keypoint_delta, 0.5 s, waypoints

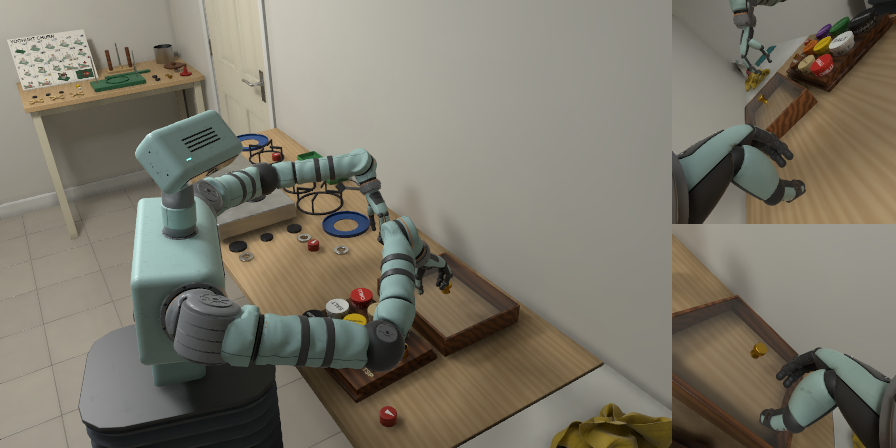R 193 839 1106, -1 100 -1, 91 1 41, 39, tips 13 13 105, 20 65 105, 5 65 105. L 89 881 1442, 0 100 0, -56 0 83, 27, tips 13 -19 105, 20 -59 105, 5 -59 105. Base. Camera 969, -2 51 86, 100 4 0

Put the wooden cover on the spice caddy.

R552508582495500510510499494t500500500i500500500 L500500500497500504502500496t500500500i500500500m500500500 B500500500
